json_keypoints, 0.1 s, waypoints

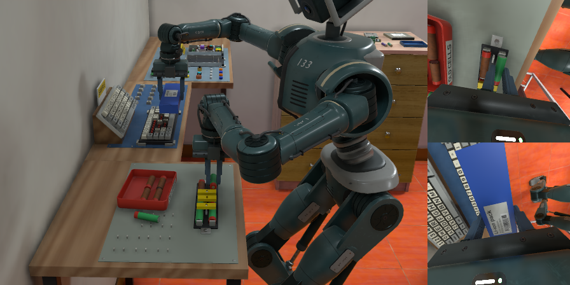R 428 -352 131, 0 0 -100, -98 18 0, 58. L 359 81 41, 1 1 -100, -98 18 0, 16. Base. Camera 581 1320 711, -16 -90 -41, -99 17 1
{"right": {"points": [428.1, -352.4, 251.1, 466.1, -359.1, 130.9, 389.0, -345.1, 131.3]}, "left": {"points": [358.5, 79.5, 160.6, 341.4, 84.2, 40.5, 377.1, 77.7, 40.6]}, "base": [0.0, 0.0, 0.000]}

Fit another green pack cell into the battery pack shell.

{"right": {"points": [428.6, -351.7, 251.5, 461.4, -358.0, 131.2, 393.8, -345.7, 131.8]}, "left": {"points": [358.6, 79.7, 133.8, 349.4, 83.0, 13.8, 369.4, 79.4, 13.9]}, "base": [-1.0, 0.0, 0.000]}
